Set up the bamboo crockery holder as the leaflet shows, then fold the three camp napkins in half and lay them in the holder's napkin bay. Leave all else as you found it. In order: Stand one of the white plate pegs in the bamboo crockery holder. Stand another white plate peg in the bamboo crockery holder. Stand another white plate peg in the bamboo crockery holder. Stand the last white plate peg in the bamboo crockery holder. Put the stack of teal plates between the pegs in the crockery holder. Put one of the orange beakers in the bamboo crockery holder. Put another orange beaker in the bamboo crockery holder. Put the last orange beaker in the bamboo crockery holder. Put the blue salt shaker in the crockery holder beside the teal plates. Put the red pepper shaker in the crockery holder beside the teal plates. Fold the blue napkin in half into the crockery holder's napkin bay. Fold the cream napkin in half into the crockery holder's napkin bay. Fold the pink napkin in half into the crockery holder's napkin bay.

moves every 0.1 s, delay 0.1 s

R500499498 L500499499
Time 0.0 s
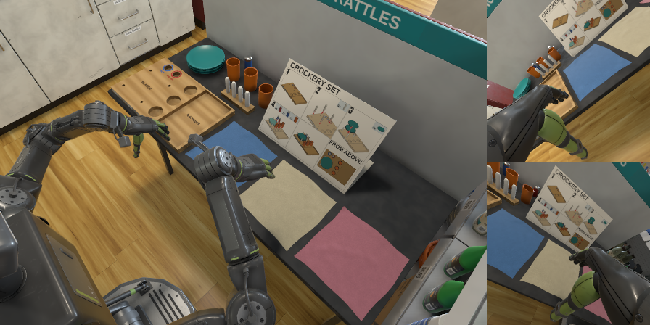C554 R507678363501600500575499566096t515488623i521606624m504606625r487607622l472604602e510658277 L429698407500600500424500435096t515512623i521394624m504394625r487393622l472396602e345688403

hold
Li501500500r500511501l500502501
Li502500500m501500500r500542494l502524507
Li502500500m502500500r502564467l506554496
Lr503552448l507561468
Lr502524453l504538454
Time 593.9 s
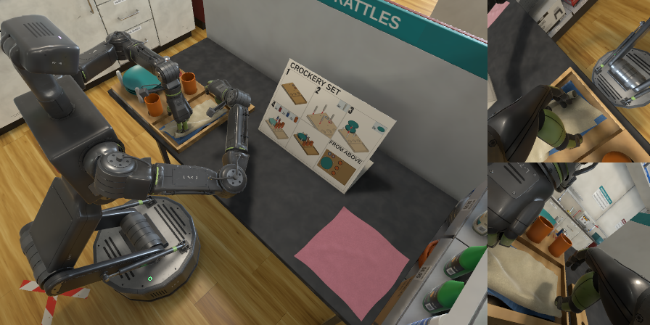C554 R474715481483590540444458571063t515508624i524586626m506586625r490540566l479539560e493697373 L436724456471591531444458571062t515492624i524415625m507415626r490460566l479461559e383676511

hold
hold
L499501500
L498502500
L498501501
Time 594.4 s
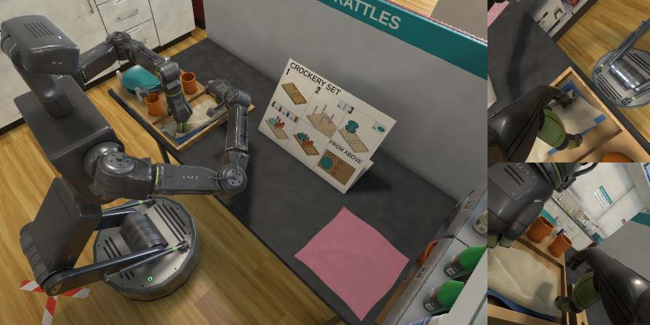C554 R474715481483590540444458571063t515508624i524586626m506586625r490540566l479539560e493697373 L436724457471591531444458571062t515492624i524415625m507415626r490460566l479461559e383677511

L498500502
L498500503m499500500
L498500503
L498499503
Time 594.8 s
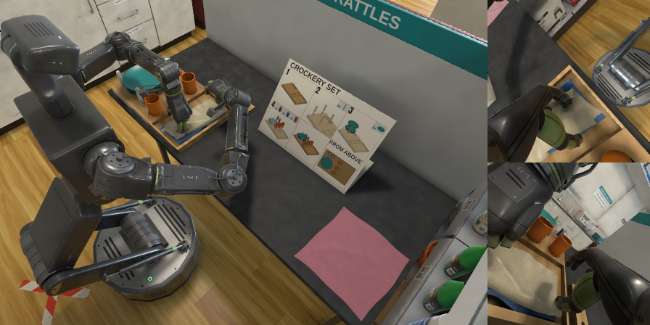C554 R474715481483590540444458571063t515508624i524586626m506586625r490540566l479539560e493697373 L436725458471591531444458571062t515492624i524415625m506415626r490460566l479461559e382677511

L498499503
L498499503
L498499503
Lm501500500
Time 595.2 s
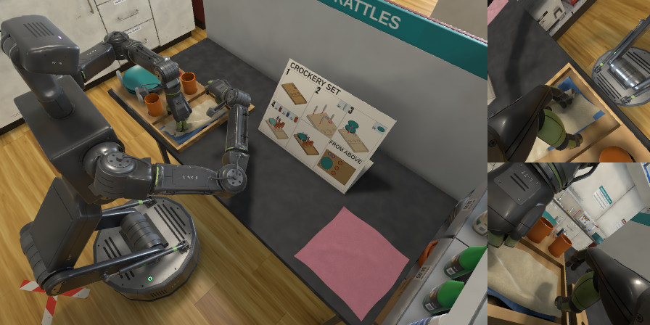C554 R473715481483590540444458571063t515508624i524586626m506586625r490540566l479539560e493697373 L435725459471591531444458571062t515492624i524415625m506415626r490460566l479461559e381677512

hold
hold
hold
hold
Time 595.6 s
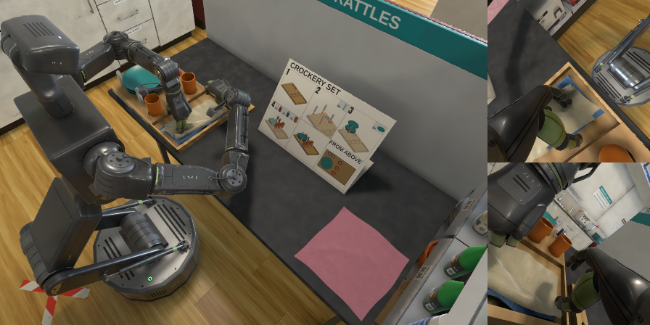C554 R473715481483590540444458571063t515508624i524586626m506586625r490540566l479539560e493697373 L435725459471591531444458571062t515492624i524415625m507415626r490460566l479461559e380677512

L499501500
hold
L498501501
L499500502
L499500503
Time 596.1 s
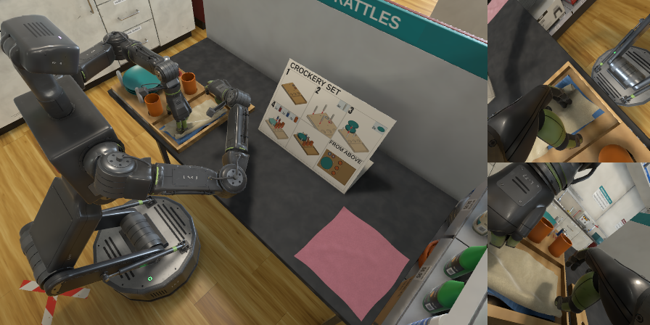C554 R474715481483590540444458571063t515508624i524586626m506586625r490540566l479539560e493697373 L435725460471591531444458571062t515492624i524415625m507415626r490460566l479461559e380677512

L499499503
L499499503
L499499503
L499499503
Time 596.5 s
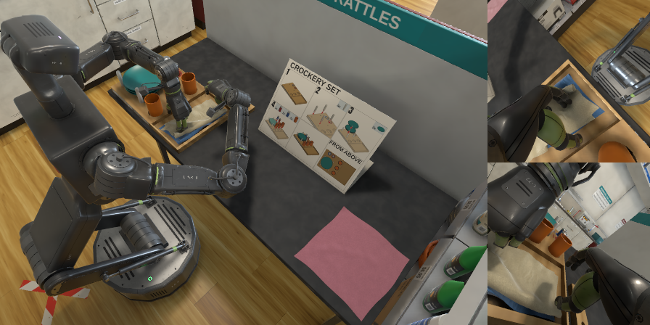C554 R473715481483590540444458571063t515508624i524586626m506586625r490540566l479539560e493697373 L435725461471591531444458571062t515492624i524415625m507415626r490460566l479461559e379677512

L500499503
hold
hold
hold
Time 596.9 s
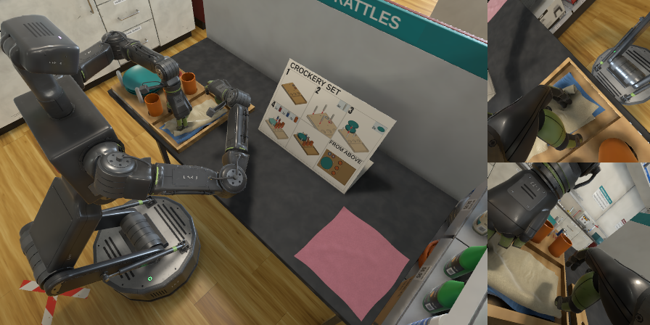C554 R473715481483590540444458571063t515508624i524586626m506586625r490540566l479539560e493697373 L435725462471591531444458571062t515492624i524415625m507415626r490460566l479461559e378677513

R499496500 L499495499
R499494500 L499490499
R499491499 L499484499
R500489499e503492501 L500480499
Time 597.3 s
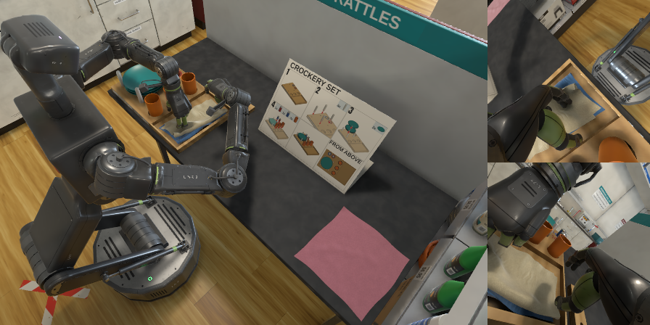C554 R473713481483590540444458571063t515508624i524586626m506586625r490540566l479539560e494697374 L435722462471591531444458571062t515492624i524415625m507415626r490460566l479461559e379675513

R503485498499498499500 L503475497499499499500
R505483497497496499500 L506473494498497498500
R507483496495493498500 L509473491497494496500
R510483495494492498500 L512475488496493495500
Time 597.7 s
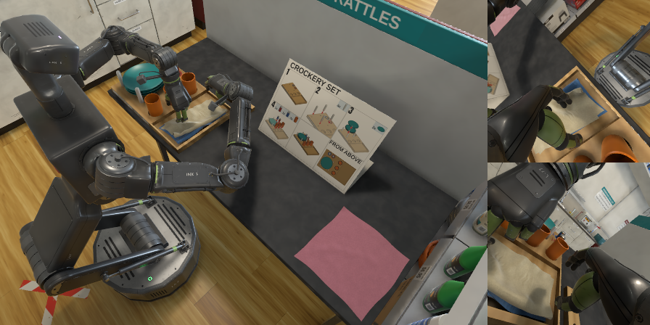C554 R476707480483592536439462569063t515508624i524586626m506586625r490540566l479539560e495691376 L438711460473592527439462569062t515492624i524415625m507415626r490460566l479461559e381671512

R511484494494492498500 L515479485496493495500e510489496
R512486493494492498500 L517483482497494496500
R513489493494493497500 L519487480496494495500
R513492493494494495500 L519490479495494494500
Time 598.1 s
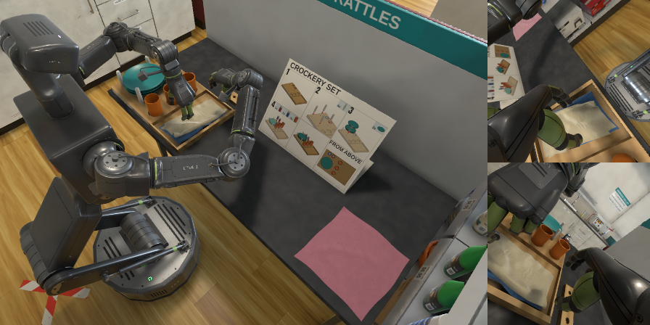C554 R480702478482595527431469565063t515508624i524586626m506586625r490540566l479539560e496685380 L444704454476595521431468566062t515492624i524415625m507415626r490460566l479461559e385667511

R512493493494494495500 L519491479495494493500
R511494493494494495500 L519493478496495493500
R512495493494495495500 L519495478496495493500
R513496493494495495500 L520496478496496493500
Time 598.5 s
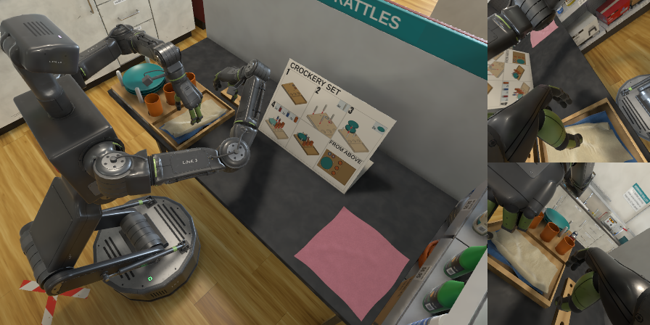C554 R487700474488598516423481561063t515508624i524586626m506586625r490540566l479539560e495678386 L455701443485598511423481561062t515492624i524415625m507415626r490460566l479461559e393667506

R512496493494495495500 L520496478496496494500
R512496493494496495500 L519496478496496494500
R512496493495496496500 L519496478496496494500
R511496493495496496500 L519496479496496494500
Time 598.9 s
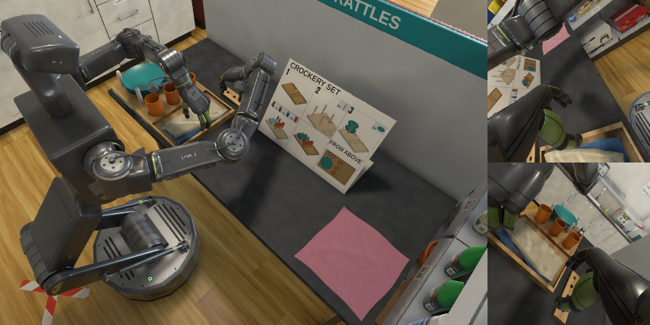C554 R493698471494600507418491556063t515508624i524586626m506586625r490540566l479539560e495673389 L464700434493600505418492557062t515492624i524415625m507415626r490460566l479461559e399668501

R510497494496496496500 L517497481496496494500
R508497495496496496500 L514497484497497495500
R505497496 L509497488498498497500
R503497497498499498500 L506498492499498498500e505498495
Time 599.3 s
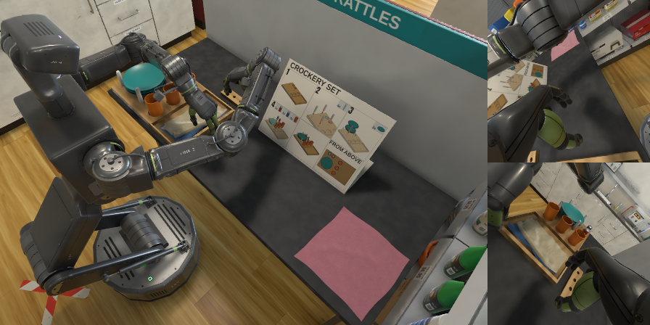C554 R497698469498600502415498552063t515508624i524586626m506586625r490540566l479539560e494669392 L471699427499600500415499553062t515492624i524415625m507415626r490460566l479461559e404669497

L503499496499499498500e502499498
Le500500500
hold
R499498500
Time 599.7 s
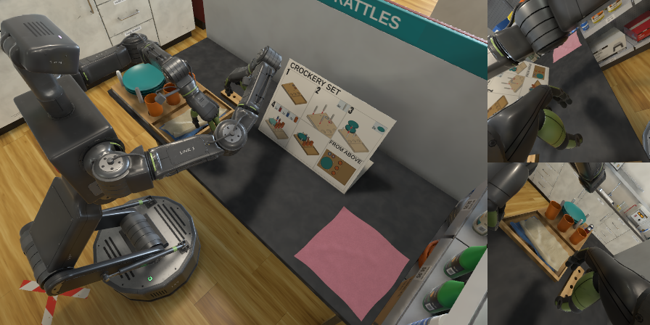C554 R498698468499600501415499552063t515508624i524586626m506586625r490540566l479539560e494669392 L472699425501600500415501553062t515492624i524415625m507415626r490460566l479461559e405669497

hold
hold
B501496499
R498499500 B502489497
B503481494
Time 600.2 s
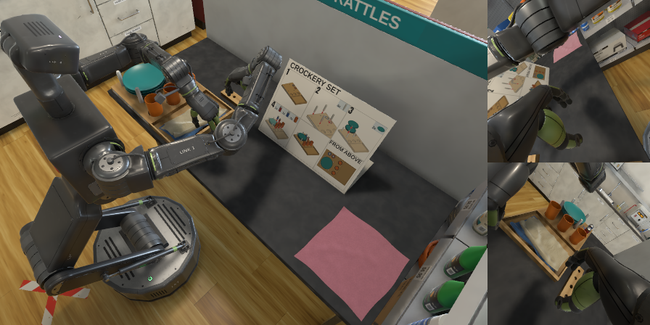C554 R499697468500600500415500552063t515508624i524586626m506586625r490540566l479539560e495668391 L472699425501600499415501553062t515492624i524415625m507415626r490460566l479461559e406669496

B505474492
B506466490
B507459488
L500499498 B509453486
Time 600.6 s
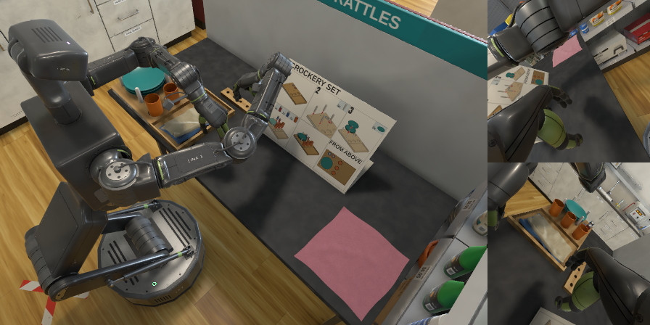C554 R511698457500600500416500555063t515508624i524586626m506586625r490540566l479539560e506669379 L483699415501600499416501555062t515492624i524415625m507415626r490460566l479461559e420669486

B510449484
B510444483
B510440482
B511437481
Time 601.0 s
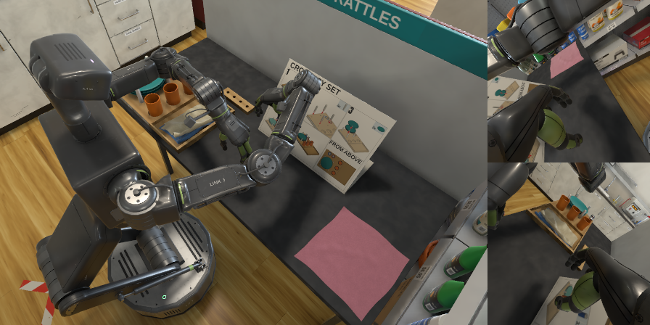C554 R532698436500600500419499559063t515508624i524586626m506586625r490540566l479539560e524669357 L502699395501600499419501559062t515492624i524415625m507415626r490460566l479461559e444669469

B511435480
B512434480
B512434481
B511435481
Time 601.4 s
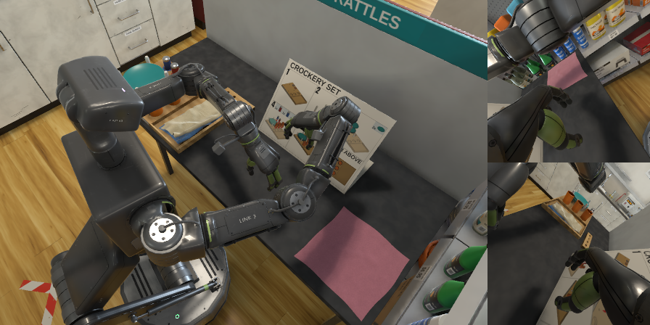C554 R556698409500600501423499563063t515508624i524586626m506586625r490540566l479539560e544669331 L524699369501600499423501564062t515492624i524415625m507415626r490460566l479461559e471669447

B511436481
B511439481
B510443483
B509448485
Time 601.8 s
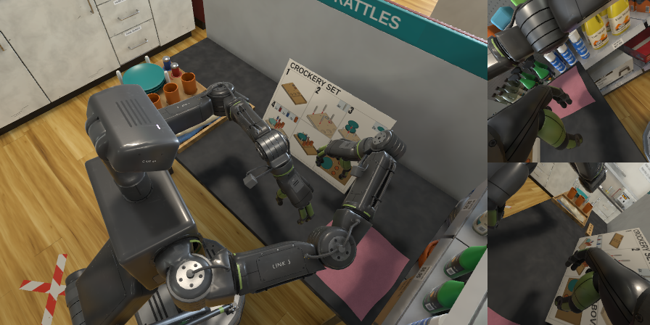C554 R578698381499600501426499568063t515508624i524586626m506586625r490540566l479539560e561669305 L544699344501600499426501568062t515492624i524415625m507415626r490460566l479461559e494669424

B508453486
B507459487
B506466489
B505473492
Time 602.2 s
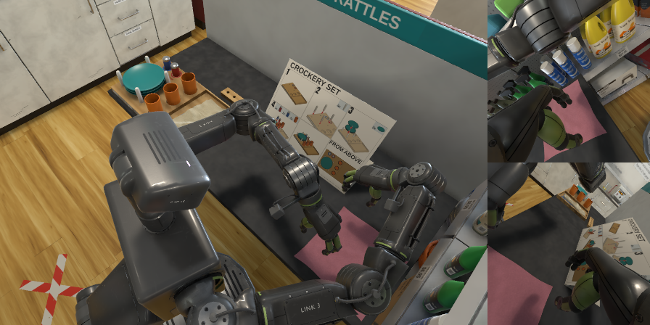C554 R593698361500600501429499570063t515508624i524586626m506586625r490540566l479539560e572669286 L557699325501600499429501571062t515492624i524415625m507415626r490460566l479461559e509669409

B504480494
B503488497
hold
hold
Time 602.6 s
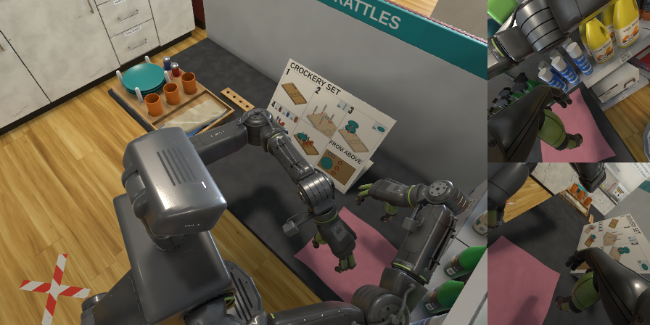C554 R599698353500600501430499572063t515508624i524586626m506586625r490540566l479539560e575668281 L563699317500600499430501572062t515492624i524415625m507415626r490460566l479461559e514669404

hold
hold
hold
hold
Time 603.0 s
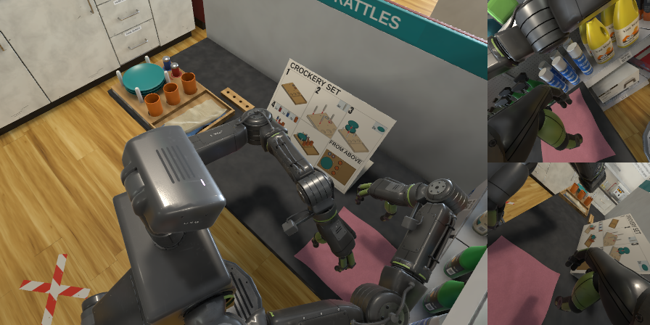C554 R598697353500600501430499571063t515508624i524586626m506586625r490540566l479539560e575669281 L562699318501600499430501572062t515492624i524415625m507415626r490460566l479461559e514669404

hold
hold
hold
R500502499 L500502499
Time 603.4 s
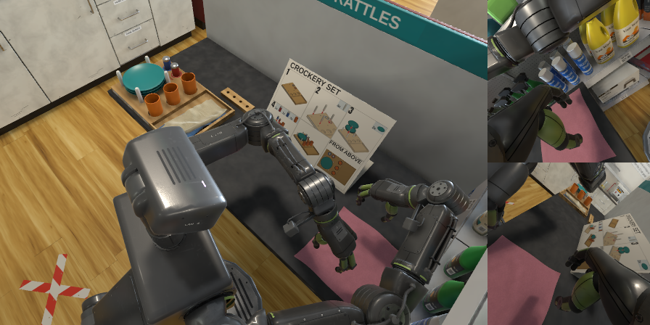C554 R598698353500600501430499571063t515508624i524586626m506586625r490540566l479539560e575669281 L562699318501600499430501572062t515492624i524415625m507415626r490460566l479461559e514669403

R502505498 L502505498
R505509497 L504509497
R506512497 L506512497
R508516497 L508516496
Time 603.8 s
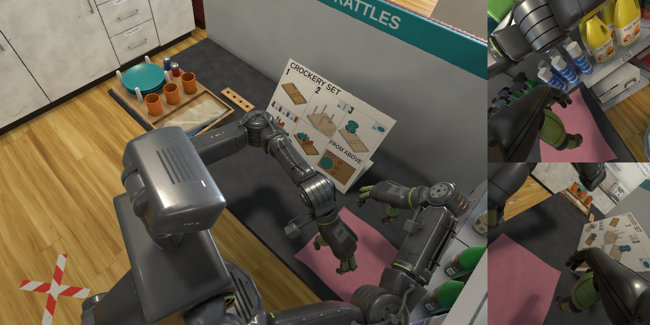C554 R600701352500600501430499572063t515508624i524586626m506586625r490540566l479539560e575670281 L564702317501600499430501572062t515492624i524415625m507415626r490460566l479461559e515671402

R509519496500501500500 L509519495
R509520495 L509520494
R509520495 L509521495
R508521496 L508520495499501499500
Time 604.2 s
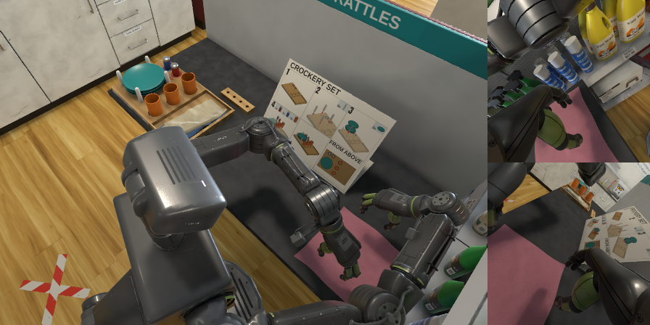C554 R605709350499600501431499572063t515508624i524586626m506586625r490540566l479539560e574673282 L568710315500600499430501572062t515492624i524415625m507415626r490460566l479461559e516676399

R507521497500500500500 L507521496
R506522497 L506522497
R504522498 L504522498
R502520499 L502520499
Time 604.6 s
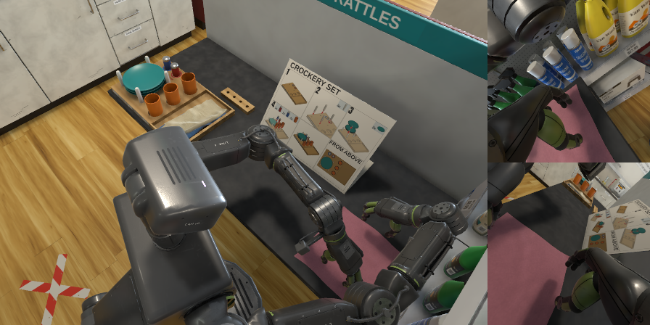C554 R608719349499600501431499572063t515508624i524586626m506586625r490540566l479539560e573677285 L572720313501600499431502572062t515492624i524415625m507415626r490460566l479461559e516682397

R501517499 L500518499
R500514499 L500515499
R499511500 L500512500
R499509500 L499508500
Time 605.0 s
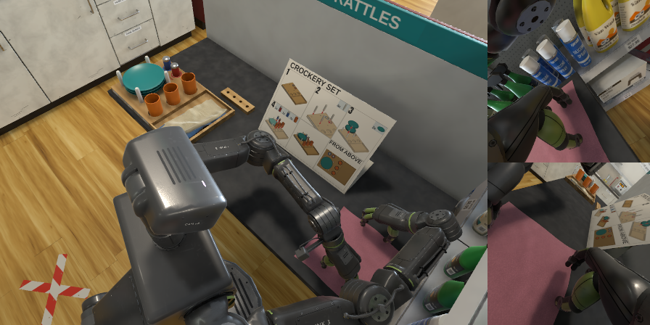C554 R609727349499600501431499572063t515508624i524586626m506586625r490540566l479539560e572679287 L573728312501600499431502572062t515492624i524415625m507415626r490460566l479461559e516686396

R499506500 L499506500
hold
hold
hold
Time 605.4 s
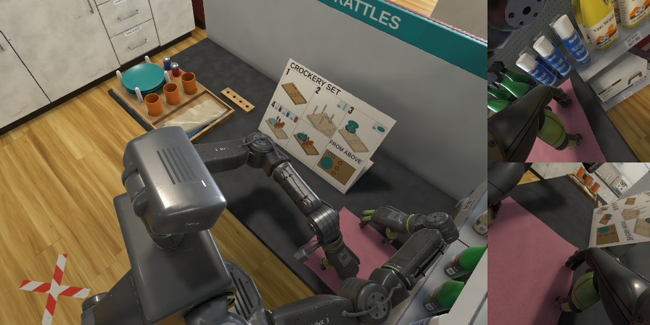C554 R610729349499600501431499572063t515508624i524586626m506586625r490540566l479539560e572680287 L573730312501600498431502572062t515492624i524415625m507415626r490460566l479461559e515687396

R498499500
hold
R497499500 L499498501
hold
L499499501
hold
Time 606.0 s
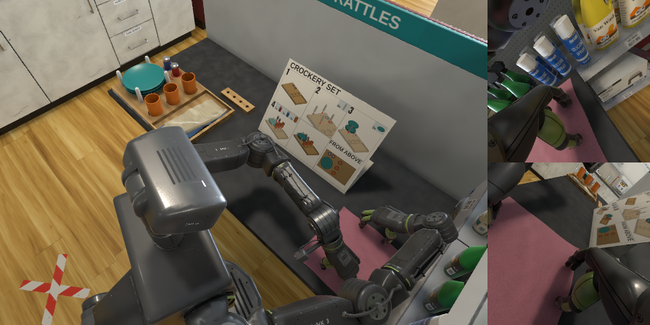C554 R609729349499600501431499572063t515508624i524586626m506586625r490540566l479539560e572680287 L573730312501600498431502572062t515492624i524415625m507415626r490460566l479461559e515687396

hold
R499500500 L499500501
R498503500 L499504500
R498504500 L499506500
R498504500 L498504500
R498503500 L498503501
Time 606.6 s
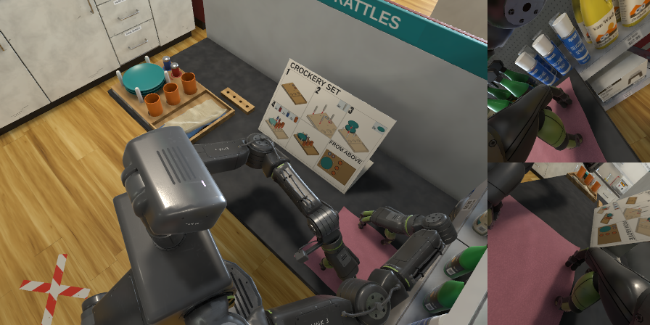C554 R609731349499600501431499572062t515508624i524586626m506586625r490540566l479539560e572680287 L573732312501600498431502572062t515492624i524415625m507415625r490460566l479461559e515688396

hold
L499504501t501500500m499500500
Lm499500500
L499503501
L499503501
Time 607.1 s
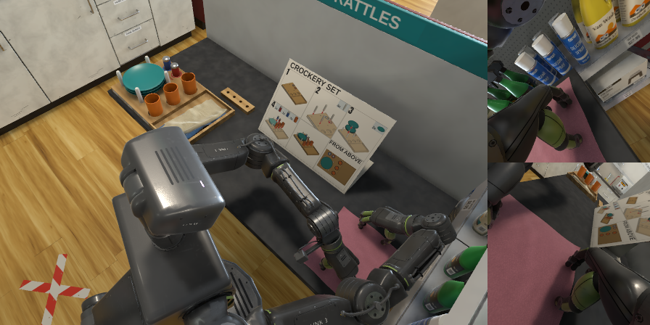C554 R609731349499600501431499572063t515508624i524586626m506585625r490540566l479539560e572680288 L573732312501600499431502572062t514492624i524415625m506415625r490460566l479461559e515688395

Lt502500500
Lm500499500
hold
hold
R499503499499500500500 L499503501501500501500
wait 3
Rt499500501
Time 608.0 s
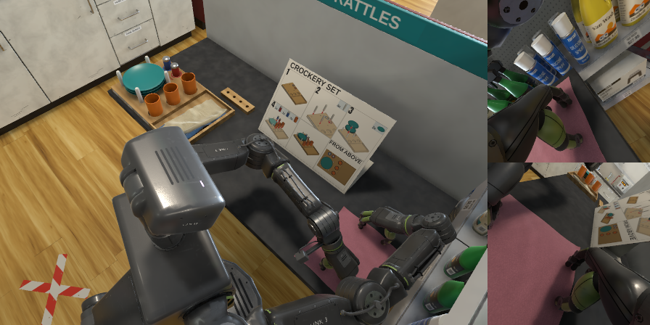C554 R609731349500600500431499572063t515508624i524586626m506586625r490540566l479539560e572680288 L573732312501600499431501573062t515492624i524415625m506415625r490460566l479461559e515688395

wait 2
Rt499500500 Lt500500501m499499501
Rt500501499i500495499m500495500 Lt500494500i500505500m500505500
Ri500495500
R498503500499500499500t500503499i500495500 Lt500496500i500505500m500505500
Rt500505500i500495500m500500501 Lt500495500i500505500
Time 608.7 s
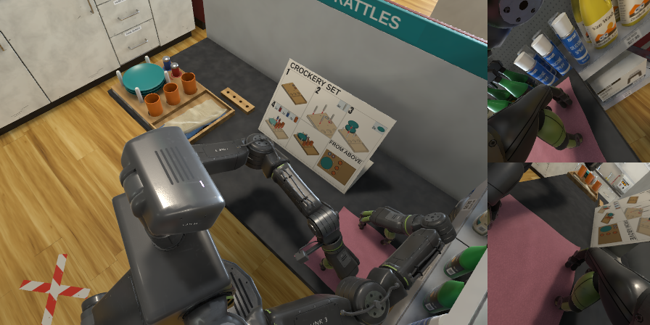C554 R609731349500600500431499572060t515508624i524581625m506585625r490540566l479539560e572680288 L573732312501600499431501573059t515490624i524418625m507415625r490460566l479461559e515688395

R499503498t500506500i500495500m500501500 Li500505500m500505500
Rt500505500i500495500 Li500505500m499500500
Rt500504500i500495500 Lt500495500i500505500
Rt500504500 Li500505500
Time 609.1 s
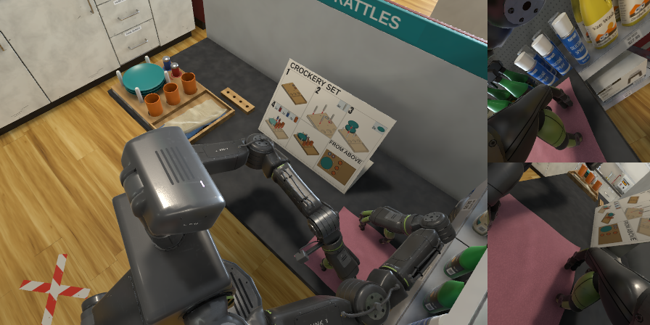C554 R609731349500600500431500572053t515514624i524578625m506585625r490540566l479539560e572681287 L573732312501600499431501573056t515490624i524421625m506416625r490460566l479461559e515688395

Rt500504500
R499503499499500500500t500504500i500499500 Lt500499500i500501500
Rt500504500 Lt500493500i499504500m500504500r500500499l500500499
Lt501486498i499507499m500507499r500500497l500500497
Rt500501500m500500501 Lt501481498i499510499m500509499l501500497
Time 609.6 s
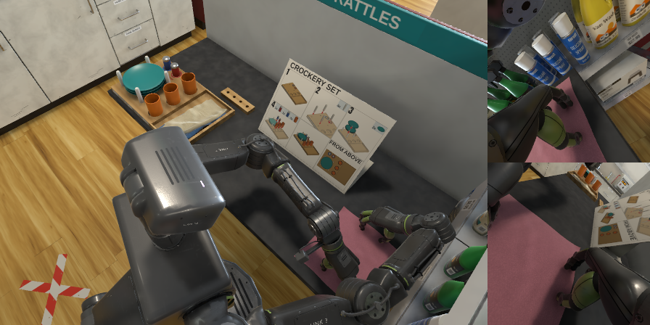C554 R609731349500600500431500572051t515516624i524578625m506585625r490540566l479539560e572680287 L573732312501600499431501572054t515488625i524421626m506418625r490460565l479461559e515688395

R499503499t500506499i499496499m500497500r500500499l500500499 Lt501482497i499511498m500508498r500500497
Rt500512498i499493499m500493499r500500497l500500497 Lt501488498i499513498m500507499r500500497l501499498
Rt501517497i499491499m500491499l501500497 Lt500492498i499513498m500506499l501500498
R499499500500500500500t501515497i500493499m500490499r500500497 L499499501500500500500t499505503i500497501m501501502r500500504l500500503
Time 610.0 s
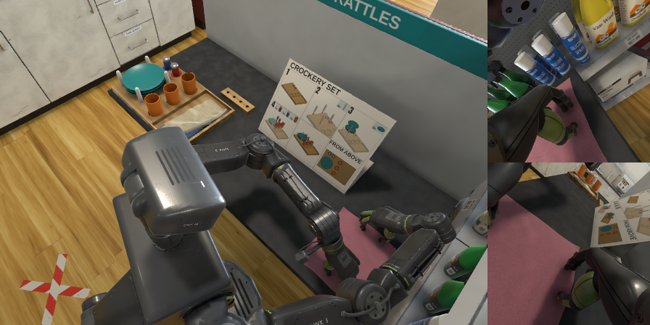C554 R609731349500600500431500572042t515522623i523573625m507584624r490540564l478539558e572681288 L573732312501600499431502572025t516468622i523428624m506428623r491460561l479460556e515688395

Rt501512498i500493499m500490499r500500497l501501497 Lt499505503m501502502
Rt500507499i500492499m500493499 L499499500t499504503m500502502
Rt500506500m500494500r500500497 Lt500499500m500504500
Rt500505499i499495500m500495500r500500497l500500498 Lt500497500m500505500l500500501
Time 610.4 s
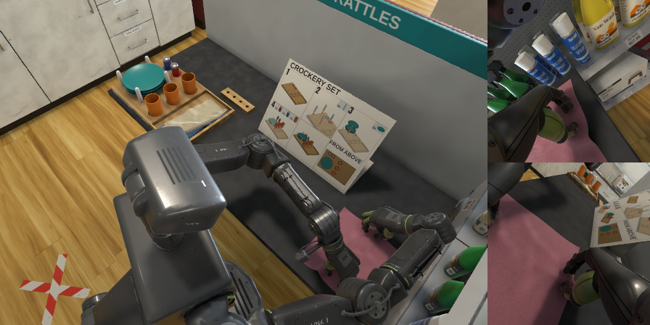C554 R610731349500600500431500572017t516536621i523565624m507572623r490540561l479540555e572680287 L573732312501600499431502572028t515470624i523425625m506431625r491460566l479461559e515688395

Rt500505499i499495500m500495500l500500498 Lt500496500m500505500
R498500500t500505499i500495500m500495500r500501497l500500498 L499501500t500497500m500505500
R498502500t499493504i501500502m500499502r500500507l500499506 L499502500t500496500m500505500
R498503500t499493504i501500502m500499502 L499503500t500495500m500505500
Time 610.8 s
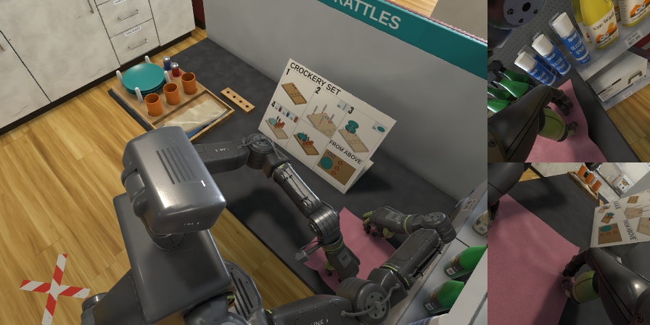C554 R609731349500600500431500572007t516541621i523559624m506566624r490540558l479540553e572681288 L573732312501600499431501572024t515469625i523424626m506437625r491460566l479461560e515688395

R498504500t499495503i501499501m500498501 Lm500505500
Rt499500501i501498501m500497501 Lt500494500m500505500
Rt499502501i501497501m500496501 Lt500493499m500505500
R500504499i500497501 L500503500t500492499m500505500
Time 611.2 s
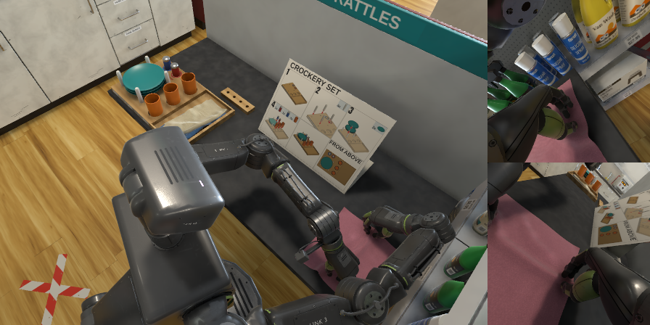C554 R609731350500600501431500572009t516537624i523557625m507564625r490540566l479539559e572681288 L573731312501600499431501572020t515467625i523424626m506442625r491460566l479461560e515688395

Rt499504500i500495500m500495500 Lt500491499m500505500
Rt499505500i500494500m500499500 Lm500506500
R500505498t499502500i500493499 Lt500490499m500506500
Rt499504499i499496499m500498500 Lt500488499m500505500
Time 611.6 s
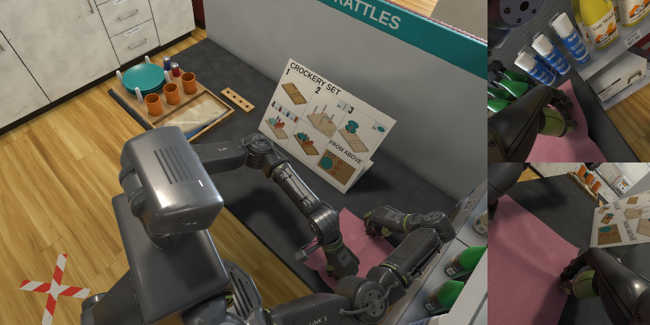C554 R609731350500600501431500572004t516538625i524553626m507561626r490540566l479539559e572680288 L573731312501600499431501572014t515466626i523424626m506449626r491460566l479461560e515688395

Rt500511496i498495498m499493498r500500499l500500499 Lt500488498
Rt501517494i498494498m499490497r500500497l501500497 Lt500488497i500502500m500502499
Rt501520492i498494497m499490496 L500503499t501482494i500507499m499505497r500500499l500500499
Rr500500497 Lt502475492i500510499m499507496r500500497l500500497
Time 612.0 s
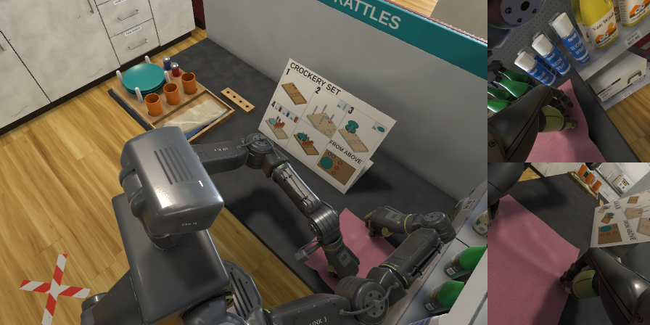C554 R609731349500600500431500572000t515540624i523547625m506556624r490540564l479539557e572680288 L573731312500600499431501572010t515464627i523425626m506453625r491460566l479461560e515688395

Ri498493497r500500497l501500498 Lt502475491i500510498m499508495l501500497
Rt503513495l500500498 Lr500500497
R499502500r500500497l500500498 L499500499m498509495r499500497l501499498
R499501500r500500497l500500498 L499496499l500500498
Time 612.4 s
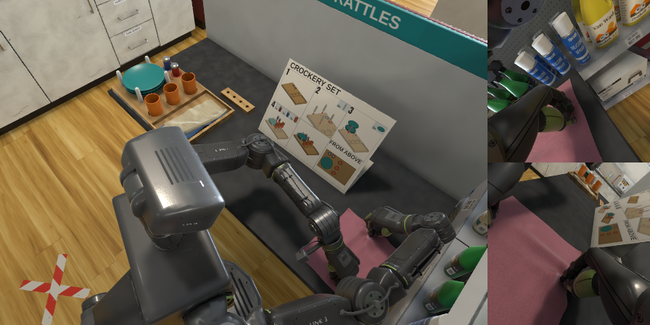C554 R609731349500600500431500572000t513546622i523546624m506553623r491540561l479539555e572680288 L573732313501600499431501572000t517456625i523435624m508453625r491460563l479461557e515688395

R499500499l500501498 L499494499r500500497l500500498
Rr499501498l500501498 Lt498491496r500499497l500500498
R498500500 Ll500499498
Rl500501499 Lt499493496m500501498r500499497l500499498
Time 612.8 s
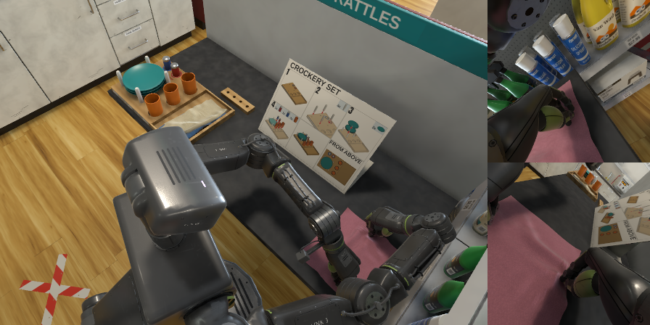C554 R609731349500600500431500572000t513546622i523547625m506554623r490540558l479540552e572681288 L573730312501600499431501572000t518445622i523434624m505458623r490459559l479460554e515687395

Rr500501499l500501499 Lt499494496m500499499l500499498
L499498500t499499498i499500500m500496500r500500499l500500499
R498498500r500501499l500501499 L499497501t497516503i500494501m501488502r500501502l501501502
R498497500r500501499 L498497501t497533505i500488502m502470505r500501506l500501504
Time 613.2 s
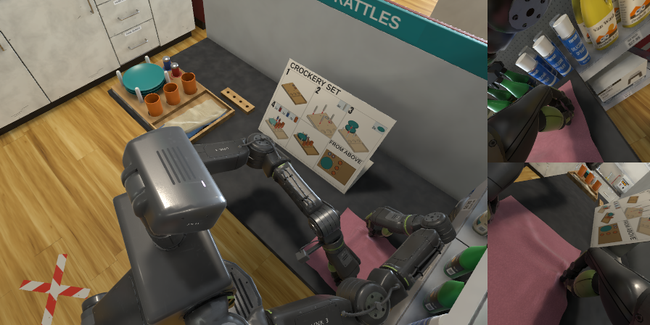C554 R609731349500600500431500572000t513546623i523547625m506554623r490541557l478541551e572681287 L573730312501600499431501572000t518445621i523434624m505456622r490459557l478459552e516687395

R498496500r500502499 L498497501t497538504i501487501m501466504l500501507
R498496500 L498496501t498530501m500476501l500501505
R499496500 Lm499488499r500500502
R499496500 L498497501i500499500r500500502
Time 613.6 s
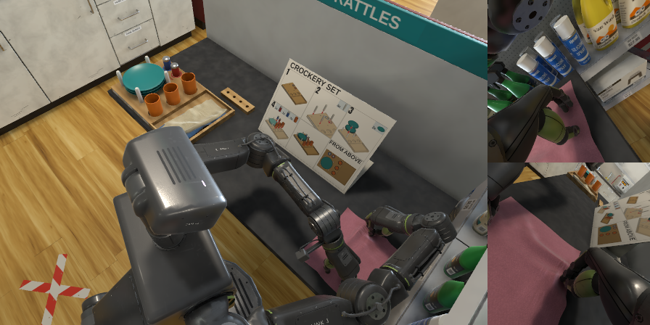C554 R609730349500600500431500572000t513546622i523547625m506554623r490543556l478542551e572680287 L573729312501600499431501572046t515483625i524420625m507423625r490460563l478461559e515687396

R498496500 L498497501r500500502
R498496500i498495497 L499496501r500500502
R498496500 L498496500l500500501
R498496500t503509497i498496498m500498499r499501499l500500499 L498497500
